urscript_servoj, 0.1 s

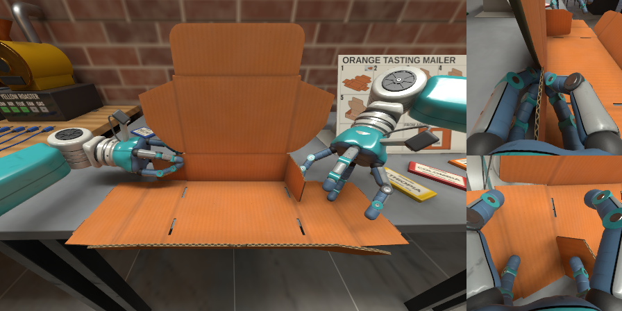R joints 40 44 -42 91 103 -92 1, 372 -181 833, -46 54 -71, 76 66 0, 105, tips 0 -61 123, 61 0 123, 0 57 124, -55 0 124. L joints 22 24 -15 78 108 -75 50, 457 125 842, 1 -99 -16, -70 -12 70, 0, tips 0 5 122, 8 0 123, 0 -9 122, -6 0 123. Torso joints 432. Base. Head 0 33. Camera 165 1 1045, 84 0 -54, 0 -100 0
servoj([0.6907, 0.7757, -0.7276, 1.5816, 1.7947, -1.6076, 0.0152]) # right
rq_move(43) # right
set_thumb([0.000, -0.061, 0.123]) # right
set_index([0.061, 0.000, 0.123]) # right
set_middle([0.000, 0.057, 0.124]) # right
set_ring([-0.055, 0.000, 0.124]) # right
servoj([0.3906, 0.4273, -0.2594, 1.3544, 1.8932, -1.3131, 0.8708]) # left
rq_move(254) # left
set_thumb([0.000, 0.005, 0.122]) # left
set_index([0.008, 0.000, 0.123]) # left
set_middle([0.000, -0.009, 0.122]) # left
set_ring([-0.006, 0.000, 0.123]) # left
set_torso([0.432])
set_base([0.000, 0.000, 0.0000])
set_head([0.0012, 0.5743])

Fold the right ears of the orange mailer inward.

servoj([0.5514, 0.8458, -0.6534, 1.7657, 1.6813, -1.3251, 0.3810]) # right
rq_move(41) # right
set_index([0.060, 0.000, 0.123]) # right
set_middle([0.000, 0.059, 0.123]) # right
set_ring([-0.073, 0.000, 0.120]) # right
servoj([0.3931, 0.4261, -0.2605, 1.3491, 1.8908, -1.3142, 0.8658]) # left
rq_move(255) # left
set_thumb([-0.001, -0.025, 0.093]) # left
set_index([-0.027, 0.006, 0.093]) # left
set_middle([-0.003, 0.012, 0.108]) # left
set_ring([0.029, 0.005, 0.088]) # left
set_base([0.000, 0.000, 0.0001])
set_head([-0.0015, 0.5742])
